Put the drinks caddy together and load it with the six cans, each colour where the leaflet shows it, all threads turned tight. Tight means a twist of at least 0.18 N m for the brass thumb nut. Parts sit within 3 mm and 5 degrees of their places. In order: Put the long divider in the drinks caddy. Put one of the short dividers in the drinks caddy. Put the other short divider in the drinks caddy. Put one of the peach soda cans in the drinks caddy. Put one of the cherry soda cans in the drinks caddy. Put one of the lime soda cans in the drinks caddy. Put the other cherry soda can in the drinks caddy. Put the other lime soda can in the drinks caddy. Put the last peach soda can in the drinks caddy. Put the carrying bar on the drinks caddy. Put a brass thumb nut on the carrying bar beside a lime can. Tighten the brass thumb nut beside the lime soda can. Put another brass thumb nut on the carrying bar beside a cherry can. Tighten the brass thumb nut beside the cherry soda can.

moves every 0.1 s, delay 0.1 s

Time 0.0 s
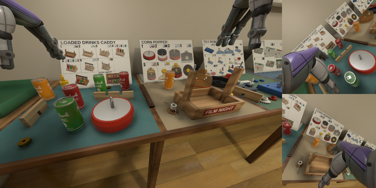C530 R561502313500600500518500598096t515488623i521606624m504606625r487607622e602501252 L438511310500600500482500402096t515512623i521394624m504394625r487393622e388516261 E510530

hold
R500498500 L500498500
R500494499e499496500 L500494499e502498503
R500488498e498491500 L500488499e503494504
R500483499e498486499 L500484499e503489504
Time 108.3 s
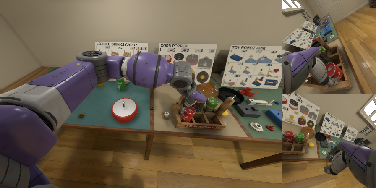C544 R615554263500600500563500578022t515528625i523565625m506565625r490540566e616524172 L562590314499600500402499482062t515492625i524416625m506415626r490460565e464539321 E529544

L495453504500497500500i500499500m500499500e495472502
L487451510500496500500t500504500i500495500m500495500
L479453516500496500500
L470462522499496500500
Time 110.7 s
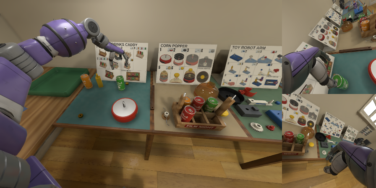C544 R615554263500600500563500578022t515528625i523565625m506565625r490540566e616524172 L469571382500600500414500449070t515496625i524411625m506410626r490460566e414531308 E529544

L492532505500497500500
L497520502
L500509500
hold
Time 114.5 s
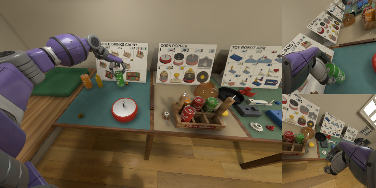C544 R615554263500600500563500578022t515528625i523565625m506565625r490540566e616524172 L466584385500600500416501446046t515486625i524425625m506425625r490459557e413535307 E529544

R504499494500502500500 L502492499i499509498r500499499
R511498484500505500500 L504479496500499500500
R519498473500507500500 L510467489
R525499464500509500500 L518460480500499501500
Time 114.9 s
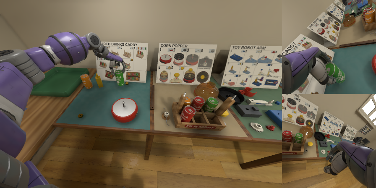C544 R617554260500600500566500575022t515528625i523565625m506565625r490540566e616525169 L467581384501600500416501446046t515486625i524425625m506425626r490458556e413534307 E529544

R525500463500509500500 L526459473500499501500
R519500471500508500500 L531463469500499500500
R512500483499505500500 L532465469499499500500
R505500493 L532463470499499500500e504488503
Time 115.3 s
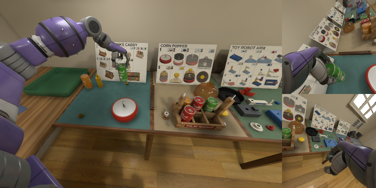C544 R627553247500600501574500567022t515528625i523565625m506565625r490540566e611531159 L476565374500600501417500445046t515486625i524425625m506425626r490457556e410530306 E529544

L532461472500499500500e507486505
L532463472500499500500e512487507
L536465471499499500500e515488509
L538470471499499500500e520485511
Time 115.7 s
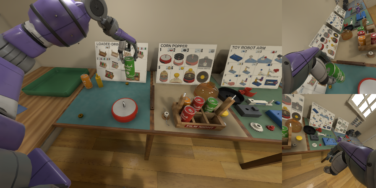C544 R628553244500600500576500566022t515528625i523565625m506565625r490540566e610531158 L490549361499600501418500443046t515486625i524425625m506425626r490457556e413525308 E529544

L541477469500499500500
L543483467500499500500
L546490466500499499500
L547497467500499499500
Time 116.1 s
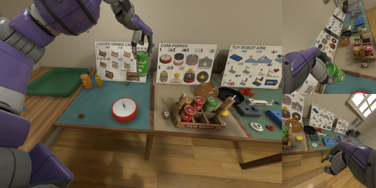C544 R628553245500600500576500566022t515528625i523565625m506565625r490540566e610531158 L507539348499600500419499442046t515486625i524425625m506425626r490457556e422519312 E529544

L547501467500499500500e534488511
L547502467500499500500e537488510
L547501467500499500500e541489509
L547502467499499500500e544489507
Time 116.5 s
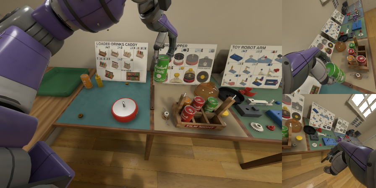C544 R628553245500600500576500566022t515528625i523565625m506565625r490540566e610531158 L527538334499600500420500440046t515486625i524425625m506425626r490457556e437514317 E529544

L548502468500498500500e548488504
L548501470500498499500e549490501
L549501469e550491498
L548500470500499499500e550490494
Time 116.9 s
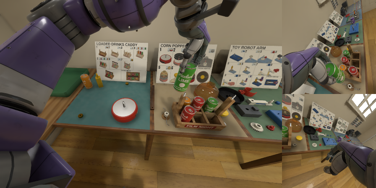C544 R628553245500600499576500566022t515528625i523565625m506565625r490540566e610531158 L548539321499600500421499438046t515486625i524425625m506425626r490457556e457510319 E529544

L549501470500498500500e552490490
L549500471500498500500e553492486
L549499472500498500500e552494482
L550498474e550494478
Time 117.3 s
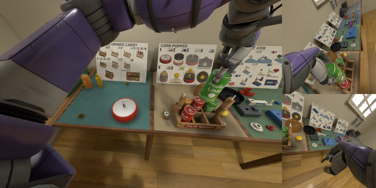C544 R628553245500600500576500566022t515528625i523565625m506565625r490540566e610531158 L568540308499600499423499436046t515486625i524425625m506425626r490457556e479506315 E529544

L549504477501499499500e548498476
L544516483e541506479
L530531493e527515489
L509542507e506522504
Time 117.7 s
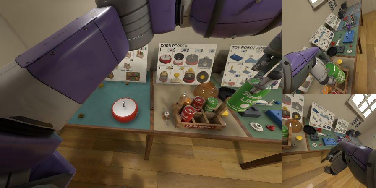C544 R628553245500600500576500565022t515528625i523565625m506565625r490540566e610531158 L589543299498600500424499435046t515486625i524425625m506425626r490457556e499506306 E529544

L490546520e488525516
L476541530e473523523
L472537531e468520523
L475540526e471522518
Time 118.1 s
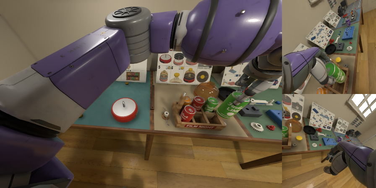C544 R628553245500600500576500566022t515528625i523565625m506565625r490540566e610531158 L587560305499600500424499435046t515486625i524425625m506425626r490457556e496515310 E529544

L482540518e481523512
L491532509t502481497e490516506
L497521502
L499508500
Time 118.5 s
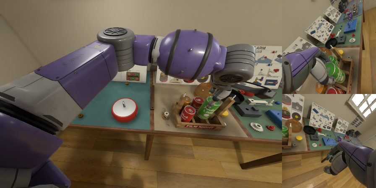C544 R628553245500600500576500566022t515528625i523565625m506565625r490540566e610531157 L580577313499600500424500435046t515486625i524425625m506425626r490457556e488524316 E529544

hold
hold
hold
L500504500500500501500
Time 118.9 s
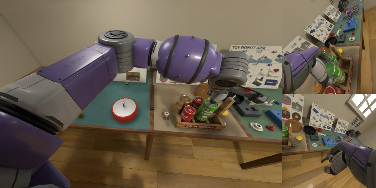C544 R628553245500600500576500566022t515528625i523565625m506565625r490540566e610531158 L579579313499600500424500435046t515486625i524425625m506425626r490457556e487525316 E529544

L500508500
L500512500
L500514500
L500520500
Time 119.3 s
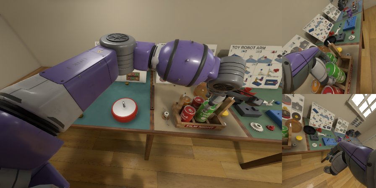C544 R628553245500600500576500566022t515528625i523565625m506565625r490540566e610531158 L579583313498600500424499435046t515486625i524425625m506425626r490457556e488527316 E529544

L500523500
L500519500
L499513499
hold
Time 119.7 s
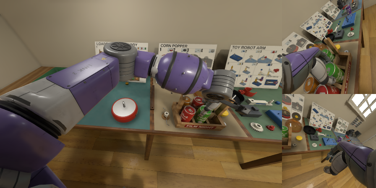C544 R628553245500600500576500566022t515528625i523565625m506565625r490540566e610531158 L579591313498600500424499435046t515486625i524425625m506425626r490457556e488532316 E529544

L500502500
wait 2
Lt501486498i500506499m500506498
Lt500495500i500502500m500502500
Lt500501500i500499500m500499500
Lt500501500m500499500
Lt500502500i500498500m500498500
Lt500502500i500498500m500498500
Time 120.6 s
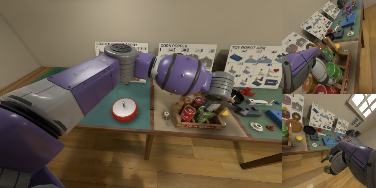C544 R628553245500600500576500566022t515528625i523565625m506565625r490540566e610531158 L579592313499600500424499435051t515489625i524422625m506423626r490457556e488533316 E529544

Lt500505500i500494500m500493500r500501502
Li500493500m500493500r500501505
Lt500502500r500501506
Lr500501506
L500498500t500499500r500501505
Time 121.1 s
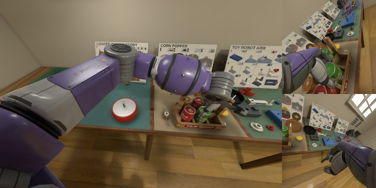C544 R628553245500600500576500566022t515528625i523565625m506565625r490540566e610531158 L579592313499600500424499435062t515492625i524416625m506416626r490459561e488533316 E529544

L500487500r500501504e501489500
L499474500
L495461502500499500500
L488454505500498500500t500503500i500497500m500497500
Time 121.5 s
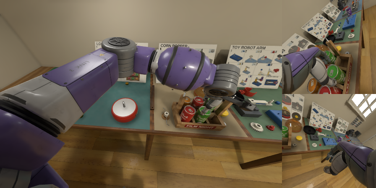C544 R628553245500600500576500566022t515528625i523565625m506565625r490540566e610531158 L579585313499600500424499435061t515492625i524415625m506415626r490460566e488529316 E529544

L477454510500497500500t500505500i500495500m500495500
L466463514500497501500e467479508
L458474518500497501500e458483509
L454483520500497500500e454489507
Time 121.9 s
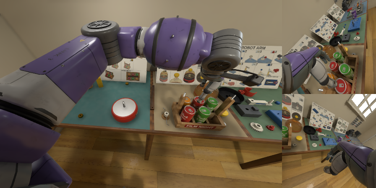C544 R628553245500600500576500566022t515528625i523565625m506565625r490540566e610531158 L568567318499600501427500432070t515496625i524411625m506411626r490460566e478520319 E529544

L452490521499497500500
L450493521499497500500
L449497522500497501500
L450499522500498501500e451503496
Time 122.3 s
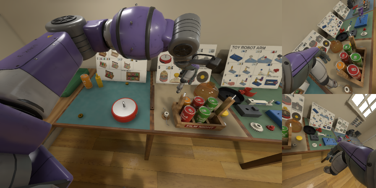C544 R628553245500600500576500566022t515528625i523565625m506565625r490540566e610531158 L547563327500600500430500429071t515496625i524411625m506411626r490460566e457518321 E529544

L449500522500497501500e449503493
L450500521500497500500e452504489
L450500522499497500500e452506486
L449501522499497500500e455505483
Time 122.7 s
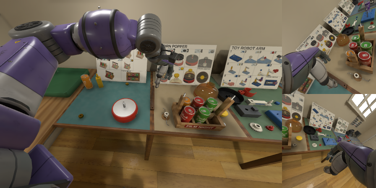C544 R628554245500600500576500566022t515528625i523565625m506565625r490540566e610531157 L526564336499600501433500426071t515496625i524411625m506411626r490460566e436520318 E529544

L449499522500497500500
L451499521500497501500
L449500522500497501500
L451500522500497500500
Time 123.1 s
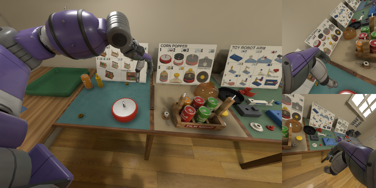C544 R628553245500600500576500566022t515528625i523565625m506565625r490540566e610531158 L504563345499600500436499423071t515496625i524410625m506411626r490460566e417523310 E529544

L450500522500497500500
L450500521500497500500
L450500521500497500500
L450500522500497500500
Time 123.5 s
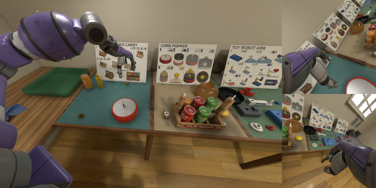C544 R628553245500600500576500566022t515528625i523565625m506565625r490540566e610531158 L483563355500600500439500420071t515496625i524410625m506411626r490460566e404526300 E529544

L450500522500497501500
L449500522500497501500
L449500522500497500500
L450500522500497500500
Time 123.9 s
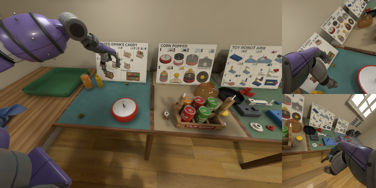C544 R628553245500600500576500566022t515528625i523565625m506565625r490540566e610531158 L461563364499600500443500418071t515496625i524410625m506411626r490460566e397528292 E529544

L451500521500497500500
L450500521
L449500522500497500500
L449502522500497501500
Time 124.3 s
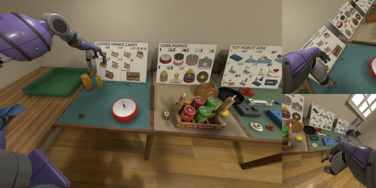C544 R628553245500600500576500566022t515528625i523565625m506565625r490540566e610531158 L440563373500600500445500416071t515496625i524410625m506411626r490460566e394529289 E529544

L450504522500497501500
L452507521501497500500
L452513520501497500500
L454519520500497501500
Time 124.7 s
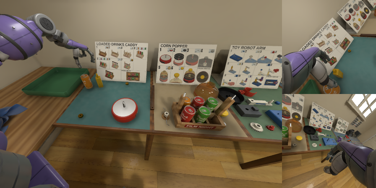C544 R628553245500600500576500566022t515528625i523565625m506565625r490540566e610531158 L418565382500600500449500414071t515496625i524410625m506411626r490460566e395529290 E529544

L462528517500497501500e510501514
Re501498499 L470535513501497501500e509502511
L481534508e505504507
L492526503500498500500
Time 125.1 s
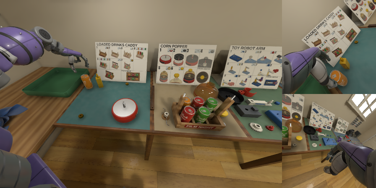C544 R628554245500600500576500566022t515528625i523565625m506565625r490540566e610532158 L404576388500600500452500412071t515496625i524410625m506411626r490460566e399530296 E529544

L498513501
hold
hold
hold
L500510502
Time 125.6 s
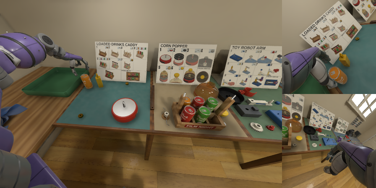C544 R628553245500600500576500566022t515528625i523565625m506565625r490540566e610532158 L402583389500600500454500411071t515496625i524410625m506411626r490460566e400531297 E529544

L499519503
L499523503
L500520501
L500517500
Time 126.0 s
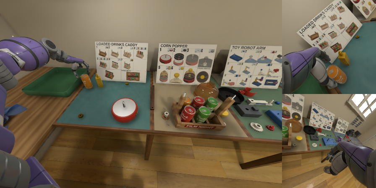C544 R628553245500600500576500566022t515528625i523565625m506565625r490540566e610532158 L402589390500600500454500411071t515496625i524410625m506411626r490460566e402533298 E529544

L500513500
L500507500
L500502500
hold
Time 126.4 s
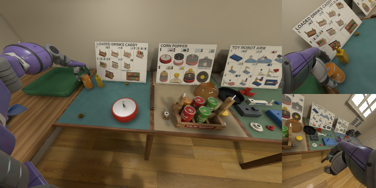C544 R628553245500600500576500566022t515528625i523565625m506565625r490540566e610532158 L402594390500600500454500411071t515496625i524410625m506411626r490460566e403534299 E529544

Lt500498500i500503500m500503500
Lt500496500i500505500m500505500
hold
Lt500496500i500505500m500505500
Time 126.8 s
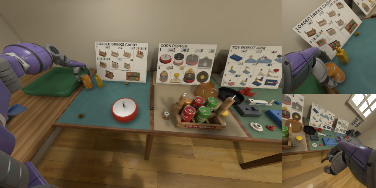C544 R628553245500600500576500566022t515528625i523565625m506565625r490540566e610532158 L402595390500600500454500411065t515494625i524414625m506414626r490460566e403534299 E529544

Lt500496500i500505500m500505500
Li500505500m500505500
Lt500496500i500505500m500506500
Lt500496500i500505500m500506500
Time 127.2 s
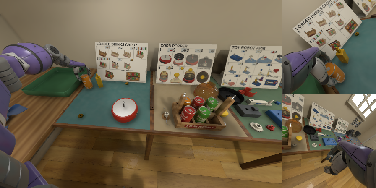C544 R628553245500600500576500566022t515528625i523565625m506565625r490540566e610532158 L402595390500600500454500411055t515490625i524420625m506420626r490460566e403534299 E529544

Lt500496500i500505500m500506500
Lt500496500i500505500m500500499
Lt500501500i500502500
Lt500494500i499503500m500504499
Lt500487499i499506499m500508499r500500497
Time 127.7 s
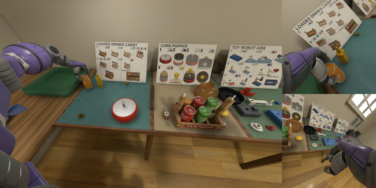C544 R628553245500600500576500566022t515528625i523565625m506565625r490540566e610532158 L402594390500600500454500411049t515488625i524424626m506423625r490460566e403534299 E529544

Lt501481497i499508498m500510498
L500499500i499508498r500500497
L500489500t501481497i499510499m500511498r500500497
L500479500t501482497
L501474500501500500500r500500497
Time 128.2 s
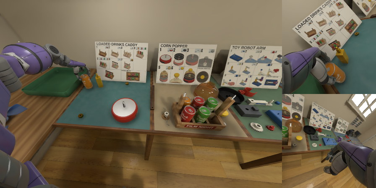C544 R628553245500600500576500566022t515528625i523565625m506565625r490540566e610531158 L402593390500600500454499411046t515486625i524425625m506424625r490460562e403534299 E529544

L501478500i499509498r500499497
L500486500
hold
Lm499510497r500499498
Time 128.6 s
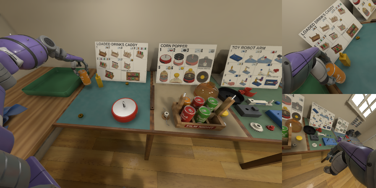C544 R628553245500600500576500566022t515528625i523565625m506565625r490540566e610532158 L402585390500600500454500411046t515486625i524426626m507425626r490459558e401532298 E529544

hold
L500497500
L500487500m500510497r500499499
L500474500
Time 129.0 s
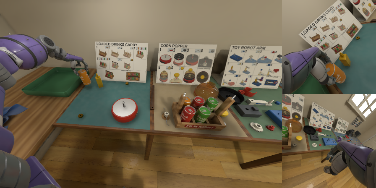C544 R628553245500600500576500566022t515528625i523565625m506565625r490540566e610532158 L402584390500600500454500411046t515486625i524426625m506425626r490458556e401532297 E529544

L500460500
L501451500
L501449500
L500453500e510482508
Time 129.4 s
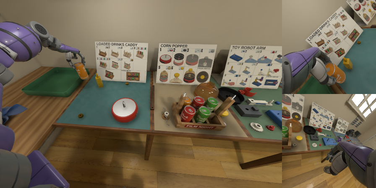C544 R628553245500600500576500566022t515528625i523565625m506565625r490540566e610532158 L402569390500600501454500411046t515487625i524426625m506425626r490457556e402528298 E529544

L500462500e509484506
L501474500e507488505
L500487500
hold
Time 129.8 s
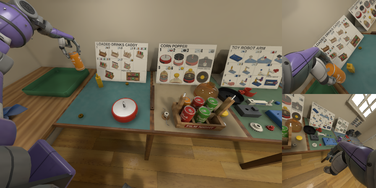C544 R628554245500600500576500566022t515528625i523565625m506565625r490540566e610532158 L402553390500600500454500411046t515487625i524426625m506425626r490457556e405522301 E529544

hold
hold
B501498498
B504492491
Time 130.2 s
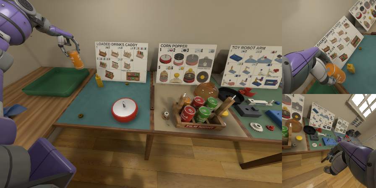C544 R628553245500600500576500566022t515528625i523565625m506565625r490540566e610532158 L402552390500600500454500411046t515487625i524426625m506425626r490457556e405522301 E529544

B509483481
B513475472
B515470467
B515469466
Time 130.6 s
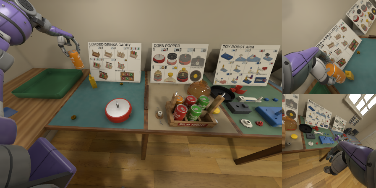C544 R628553244500600500576500565022t515528625i523565625m506565625r490540566e610532157 L402552390500600500454500411046t515487625i524426625m506425626r490457556e406522301 E529544

B513473470
B510480477
B506489487
hold
